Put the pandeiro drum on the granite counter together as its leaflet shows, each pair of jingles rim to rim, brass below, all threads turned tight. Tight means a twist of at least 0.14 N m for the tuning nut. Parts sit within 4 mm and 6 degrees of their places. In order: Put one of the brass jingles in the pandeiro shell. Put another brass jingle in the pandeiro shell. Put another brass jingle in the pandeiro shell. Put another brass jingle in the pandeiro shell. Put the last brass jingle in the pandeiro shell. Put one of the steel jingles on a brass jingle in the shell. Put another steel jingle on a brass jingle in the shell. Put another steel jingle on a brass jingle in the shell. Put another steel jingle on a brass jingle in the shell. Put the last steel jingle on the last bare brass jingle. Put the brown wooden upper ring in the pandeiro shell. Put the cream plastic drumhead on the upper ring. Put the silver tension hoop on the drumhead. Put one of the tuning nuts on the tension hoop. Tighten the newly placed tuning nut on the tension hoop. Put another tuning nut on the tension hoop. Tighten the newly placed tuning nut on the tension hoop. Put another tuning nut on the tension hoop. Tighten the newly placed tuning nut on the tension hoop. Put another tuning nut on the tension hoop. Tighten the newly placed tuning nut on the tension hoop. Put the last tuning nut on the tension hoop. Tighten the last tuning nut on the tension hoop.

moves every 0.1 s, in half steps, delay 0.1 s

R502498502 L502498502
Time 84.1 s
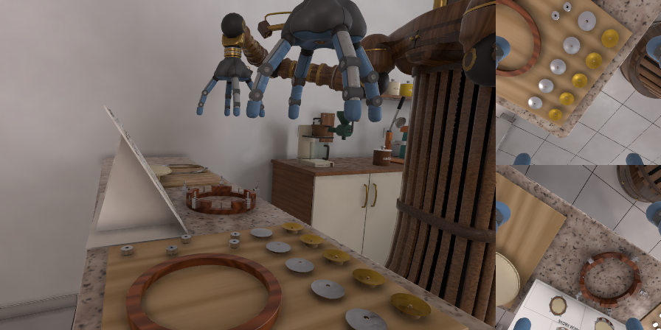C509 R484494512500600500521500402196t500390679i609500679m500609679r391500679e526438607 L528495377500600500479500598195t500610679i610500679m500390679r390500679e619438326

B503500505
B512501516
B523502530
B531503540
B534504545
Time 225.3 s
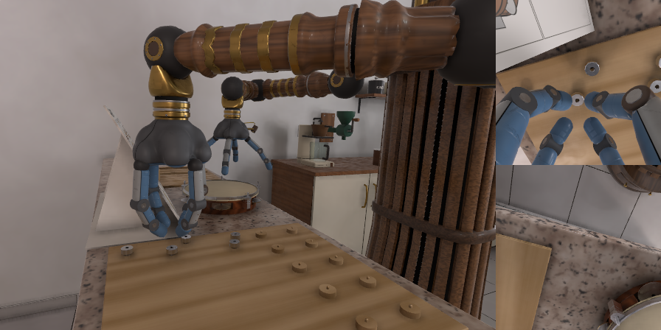C509 R485545514500600499493499400196t500363659i638500662m500638662r362500662e511466614 L468545374500600500561500579028t500524679i524500679m500476679r477500679e567474339

R504516517e508504508
R503518503500500500500e499510497
R503516497e494514493
R503514499e494512493
R503514499e494510493
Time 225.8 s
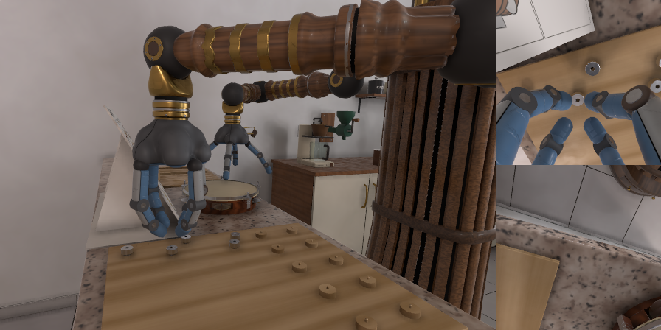C509 R485550517500600500494500400196t500363659i638500662m500638662r362500662e514467617 L468546374500600500561500579028t500524679i524500679m500476679r477500679e567474339

R503510499
R504510500
R503508499
R503506499m500497502
Rm500496502
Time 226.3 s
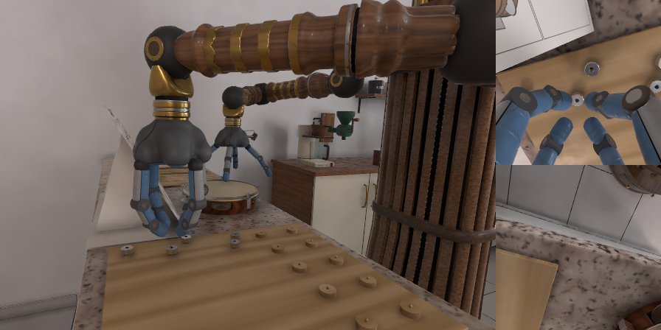C509 R485552517500600497493497400196t500363659i638500662m500641660r362500662e516469618 L468545374500600500562500579028t500524679i524500679m500476679r477500679e567474339

R503504499
R503504499507500499500m500496503
R502504501m500496502 L503500499
L501512498
L500528496
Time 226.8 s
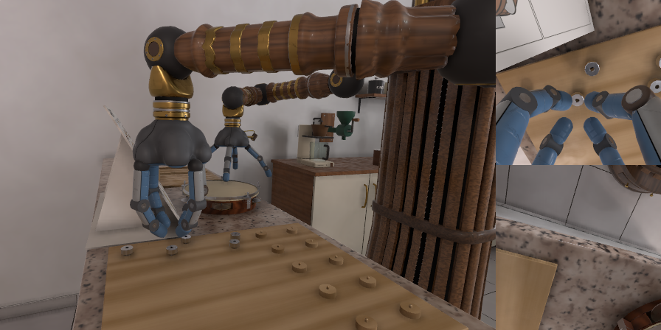C509 R485552517500600497494497400196t500363659i638500662m500639661r362500662e516470618 L468546374500600500561500579028t500524679i524500679m500476679r477500679e567474339

L502534496
Rm499496502 L501532498
L503524499
L504516500
L503508499
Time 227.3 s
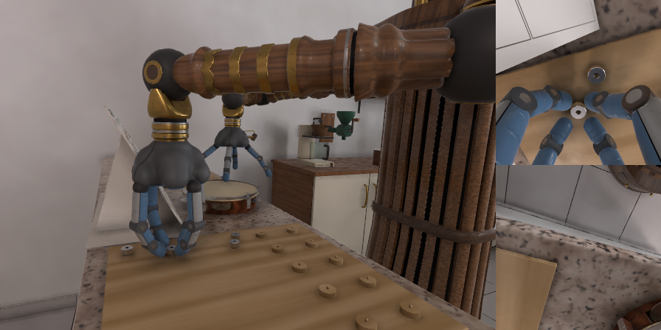C509 R485552517500600496494496400196t500363659i638500662m500638661r362500662e516470618 L468554373500600500561500579028t500524679i524500679m500476679r477500679e567479340

hold
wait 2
Lt500495500i495500500m500505500r505500500
hold
Rm500496502 Lt500495500i495500500m500505500r506500500
L502498501t500495500i494500500m500506500r506500500
